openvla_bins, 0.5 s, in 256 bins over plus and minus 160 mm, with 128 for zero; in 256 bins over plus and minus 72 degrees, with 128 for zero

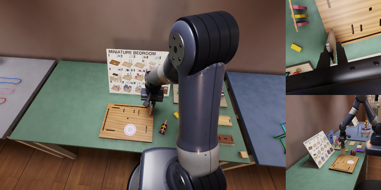R 46 56 762, -1 58 82, -100 -8 5, 17. Base. Head 5 55. Camera 787, 0 -57 -82

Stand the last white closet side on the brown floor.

129 111 104 128 128 128 39 128 128 128 128 128
